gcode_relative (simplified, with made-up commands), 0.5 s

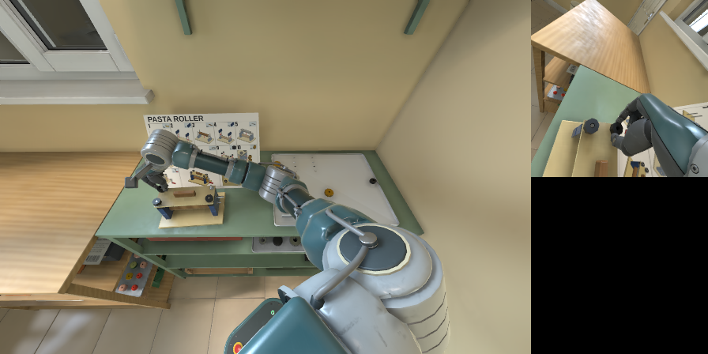R 622 3 125, 0 -2 -100, 84 54 -1, 9, tips 13 30 123, 15 64 125, 6 44 68, -10 40 60, -21 40 54. Base. Head -39 50. Camera 115 -51 617, 50 -40 -77, -63 -78 0

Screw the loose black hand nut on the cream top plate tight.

G91 G1 X2.1 Y0.6 Z2.2 A0.8 B-1.1 C-59.8 S0.0
M100 (middle) 0.1 0.1 -2.8
M100 (ring) 0.0 1.1 -0.9
M100 (little) -1.0 0.6 -2.7
